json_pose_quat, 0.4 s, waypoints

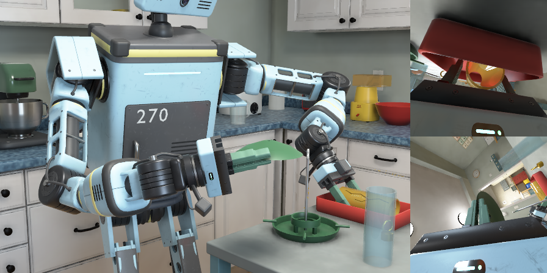R 616 -42 222, 44 88 20, -31 36 -88, 5. L 465 362 25, 68 16 -72, -23 97 -1, 68. Base. Camera 1385 -596 422, -86 48 -17, 48 88 0
{"right": {"position": [0.616, -0.042, 0.222], "rotation": [0.776, -0.565, 0.279, -0.003], "gripper": 0.005}, "left": {"position": [0.465, 0.362, 0.025], "rotation": [0.374, -0.110, 0.920, 0.041], "gripper": 0.068}, "base": [0.000, 0.000, 0.000]}

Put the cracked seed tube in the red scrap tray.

{"right": {"rotation": [0.777, -0.564, 0.280, -0.002], "gripper": 0.000}, "left": {"position": [0.466, 0.361, 0.099], "rotation": [0.369, -0.096, 0.923, 0.041], "gripper": 0.088}}
